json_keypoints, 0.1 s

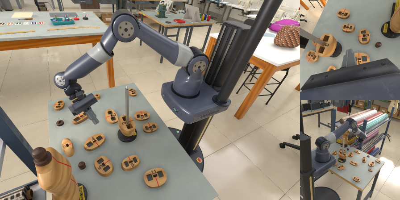R 557 -10 898, -34 57 -75, 86 51 1, 0. Base. Camera 585 499 1448, -40 -65 -65, -89 45 9
{"arm": {"points": [597.6, -78.0, 987.8, 548.7, -14.8, 897.7, 565.9, -4.5, 897.8]}, "base": [0.0, 0.0, 0.000]}

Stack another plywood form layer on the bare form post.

{"arm": {"points": [599.1, -81.0, 982.8, 550.9, -17.2, 892.8, 568.2, -7.1, 892.9]}, "base": [0.0, 0.1, 0.000]}
